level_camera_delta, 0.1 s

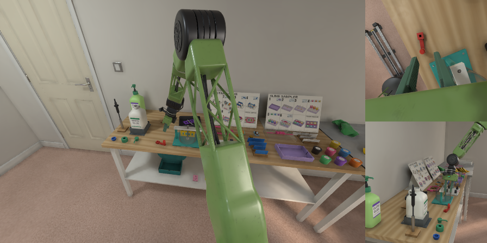R -119 585 797, -31 95 11, 33 0 95, 35. Base. Head -12 33. Camera 718, 0 54 84, 100 0 0

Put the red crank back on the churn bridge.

R468534498500505500500 B500500500 E501500
